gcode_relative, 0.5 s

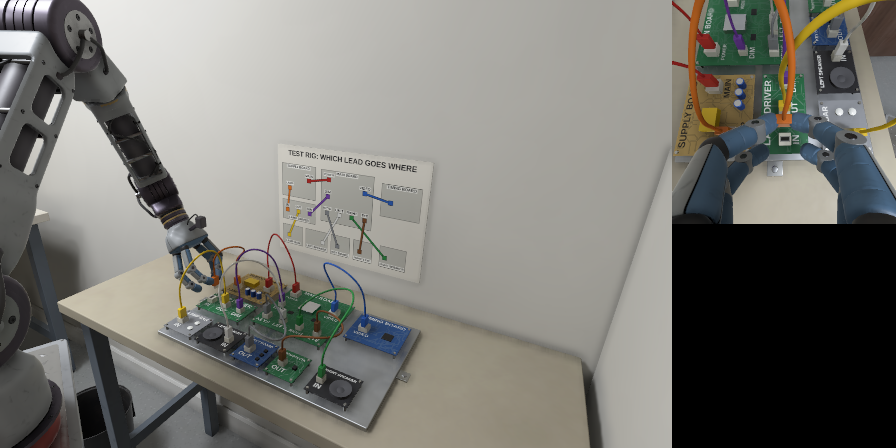R 686 230 80, 24 -53 -81, -91 -42 1, 9, tips 19 -12 145, 18 13 146, -18 25 147, -18 -24 147. Base. Camera 435 -581 531, 57 74 -35, 80 -60 3

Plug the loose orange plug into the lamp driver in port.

G91 G1 X0.1 Y0.2 Z-9.8 A-0.7 B0.6 C0.1 S0.0
